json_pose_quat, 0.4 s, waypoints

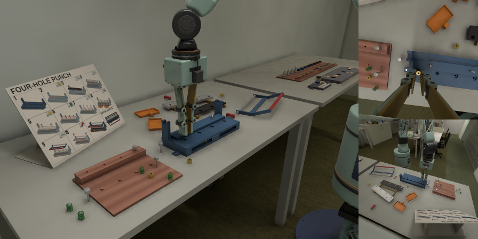R 562 -504 84, 0 1 -100, -100 0 0, 14. Base. Camera 1210 102 486, -66 -65 -39, -70 71 0
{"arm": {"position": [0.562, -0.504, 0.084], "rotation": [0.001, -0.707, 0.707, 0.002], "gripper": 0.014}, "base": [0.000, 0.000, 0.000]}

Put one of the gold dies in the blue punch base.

{"arm": {"position": [0.562, -0.504, 0.080], "rotation": [-0.001, -0.707, 0.707, 0.002], "gripper": 0.010}}
